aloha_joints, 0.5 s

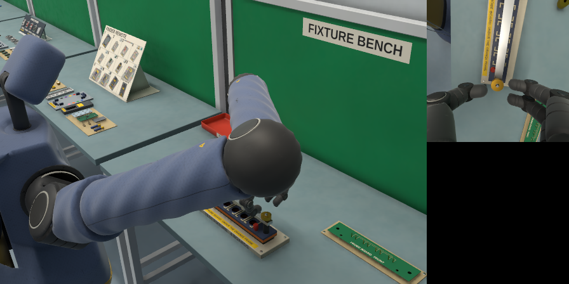R joints 142 52 -127 129 -76 27 149, 573 -310 127, 1 0 -100, 98 20 1, 36, tips 0 -30 158, 15 28 160, -15 29 160. Torso joints 465. Base. Camera -38 -1177 927, 41 77 -49, 87 -50 -5
[2.478, 0.899, -2.210, 2.257, -1.329, 0.467, 2.607, 0.24, 0.000, -0.030, 0.158, 0.015, 0.028, 0.160, -0.015, 0.029, 0.160, 0.465, 0.000, 0.000, 0.000]

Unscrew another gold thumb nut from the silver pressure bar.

[2.482, 0.902, -2.215, 2.257, -1.335, 0.468, 2.662, 0.24, 0.000, -0.030, 0.159, 0.015, 0.029, 0.160, -0.015, 0.029, 0.160, 0.465, 0.000, 0.000, -0.001]
